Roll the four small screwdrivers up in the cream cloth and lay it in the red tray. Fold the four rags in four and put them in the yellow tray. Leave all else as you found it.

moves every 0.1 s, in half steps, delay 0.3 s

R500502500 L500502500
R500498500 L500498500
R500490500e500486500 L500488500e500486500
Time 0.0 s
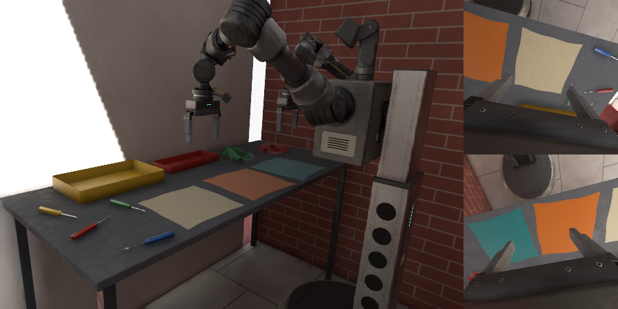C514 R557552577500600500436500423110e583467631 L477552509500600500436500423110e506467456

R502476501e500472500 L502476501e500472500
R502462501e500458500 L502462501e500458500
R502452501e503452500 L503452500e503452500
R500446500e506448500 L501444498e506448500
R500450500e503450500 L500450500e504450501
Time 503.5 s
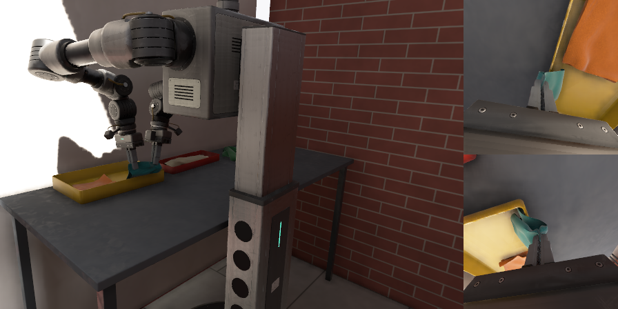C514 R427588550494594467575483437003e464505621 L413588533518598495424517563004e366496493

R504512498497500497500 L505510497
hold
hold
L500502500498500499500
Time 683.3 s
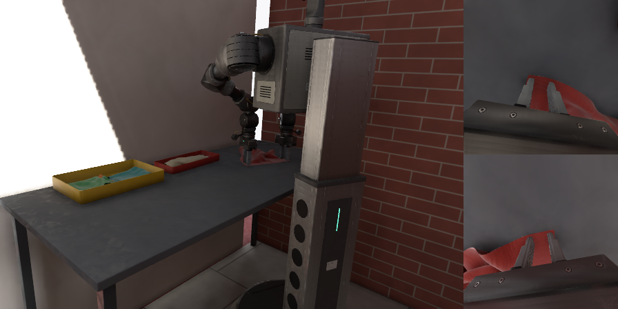C514 R573608670500600500568500427028e622502672 L521608641500600500463500593028e480505612

R500508500500500500494 L500508500500500500494
hold
R500508500500500500495 L500506500498500499495
hold
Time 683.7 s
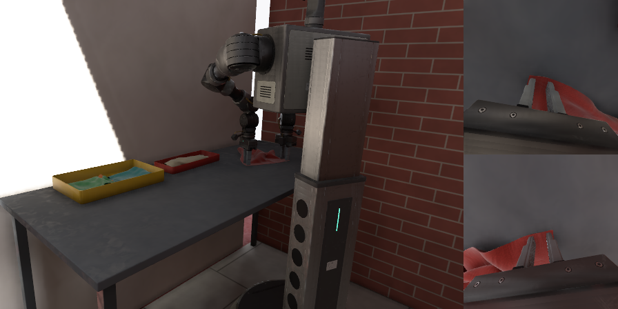C514 R573608670500600500568500427017e621503672 L521608641500600500463500593018e480505612

R500506500500500500494 L497506500500500500494
R500506500500500500494 L497508500500500500494
R502506501500500500495 L498508499500500500495
L498506499
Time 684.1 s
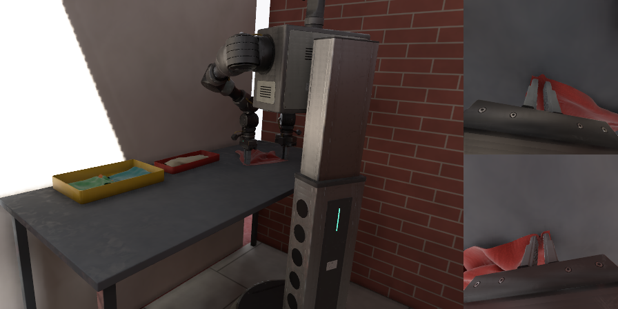C514 R573608670500600500568500427005e621503672 L521608641501600500463500593006e480505612

hold
R502508501
hold
L500508500
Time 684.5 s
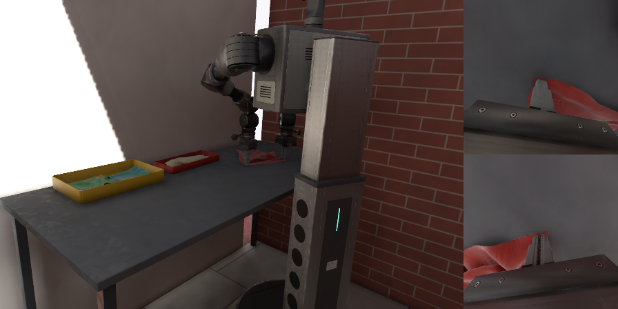C514 R573608670500600500568500427002e622503672 L521608641501600500463500593000e479505611

hold
hold
hold
hold
L499504502
hold
hold
L500504500
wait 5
L500506500500500500510
L498508499499500502512
hold
L498508499500500500517
L500508500500498500500
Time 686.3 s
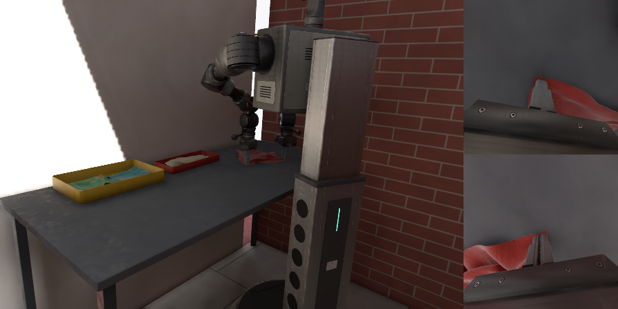C514 R573608670500600500568500427002e622503672 L521608641501600500463500593000e480505611

L500506500500498500508
hold
L500504500499500502503
L503498503
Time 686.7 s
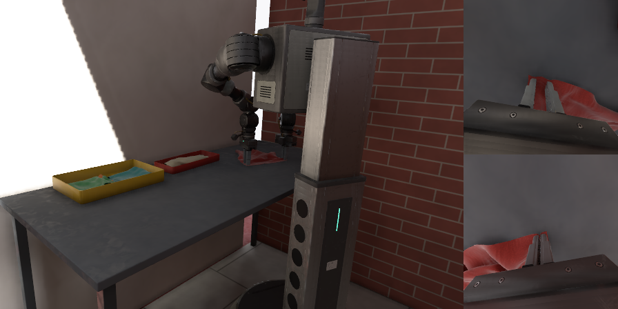C514 R573608670500600500568500427002e622503672 L521608641500600500462500593020e480505611

L509494505
L510494506
L509498505
hold
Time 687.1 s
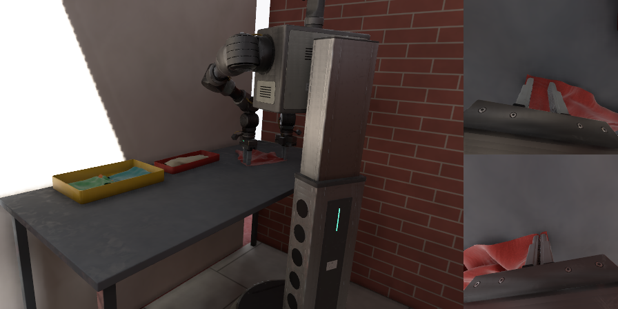C514 R573608670500600500568500427002e622503672 L521608640499600500462500593030e480505612

hold
hold
hold
hold
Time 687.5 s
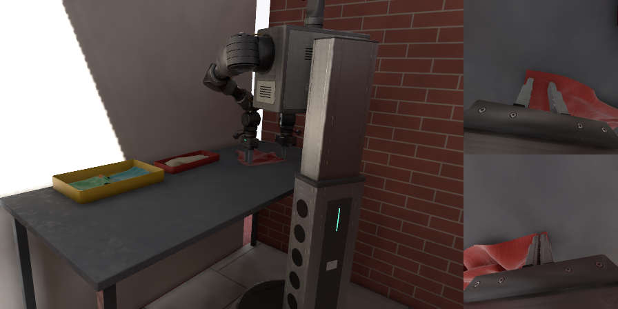C514 R573608670500600500568500427002e622503672 L523607641499600500462500593030e482505612

L500504503
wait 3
L498506496500496497500
L498508490500494497500
L497508492501494498500
hold
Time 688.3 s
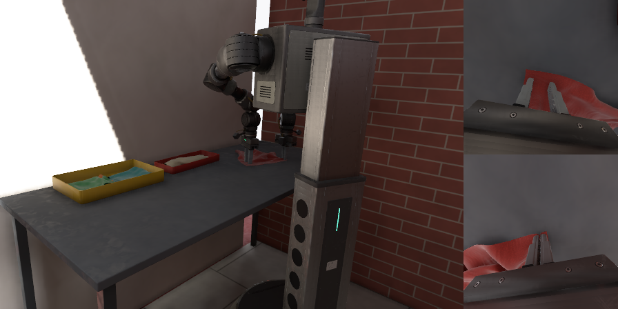C514 R573608670500600500568500427002e622503672 L523607641499600500462500593030e482505612

hold
hold
hold
hold
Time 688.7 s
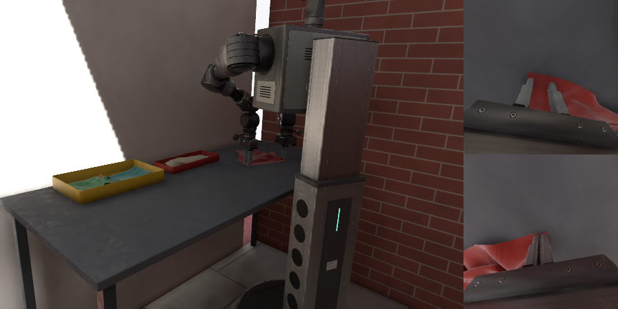C514 R573608670500600500568500427002e622503672 L522608640500600500459500591030e480506611

L500504500
L500506500
L500508500
L499508502500500500493
L500508500
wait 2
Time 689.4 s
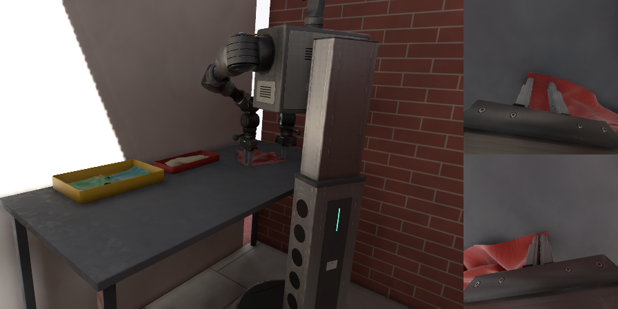C514 R573608670500600500568500427002e622503672 L522608640500600500459500591030e480506611

L499508502500500500495
hold
L499506502498500499493
hold
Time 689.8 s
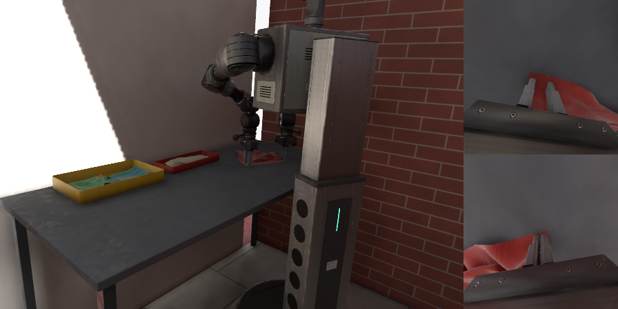C514 R573608670500600500568500427002e622503672 L522608640500600500459500591024e480506611

L500506500500500500494
L500508500500500500494
L500508500499500502495
hold
